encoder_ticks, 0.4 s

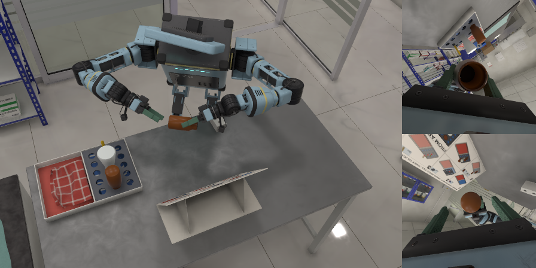R joints 117 55 -68 110 118 -39 108, 544 -97 1111, 31 90 -30, -70 0 -71, 100. L joints 136 45 -92 110 108 -25 125, 551 18 1101, 35 -87 -35, 70 0 71, 58. Torso joints 346. Base. Camera 1581 161 2361, -62 -4 -79, -12 99 4
3384,2671,1274,3299,3394,1603,3276,100,3596,2556,1005,3297,3279,1762,3469,58,346,0,0,2048

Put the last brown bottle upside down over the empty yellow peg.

3404,2619,1241,3302,3324,1640,3349,82,3596,2557,1005,3296,3279,1761,3468,48,346,0,0,2048
